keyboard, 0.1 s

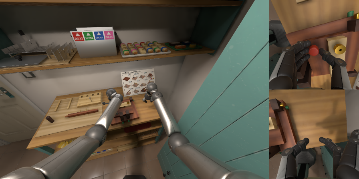R 132 637 560, 4 95 30, 99 -8 14, 27, tips 0 -23 145, 23 101 130, 0 22 147, -23 101 131. L -180 712 502, 0 100 0, 4 0 100, 26, tips 0 22 145, 23 -18 146, 0 -21 147, -23 -19 147. Base. Head 0 41. Camera 810, 0 66 75, 100 0 0

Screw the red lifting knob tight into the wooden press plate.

R> x1 L> e9 x16 thumb 0 -7 -4 index 0 4 -2 middle 0 8 -2 ring 0 4 -2
